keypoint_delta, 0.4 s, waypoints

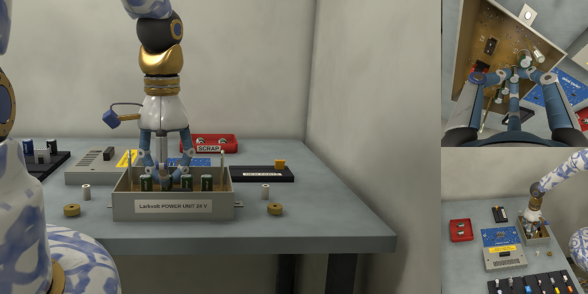R -94 232 638, 2 100 1, -4 -1 100, 15, tips 0 -15 145, 12 7 145, -15 8 145. Base. Camera 274, 0 26 96, 100 -2 0

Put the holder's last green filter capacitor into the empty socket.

R500499500498499512499500484t500501500i499500500m501500500 B500500500
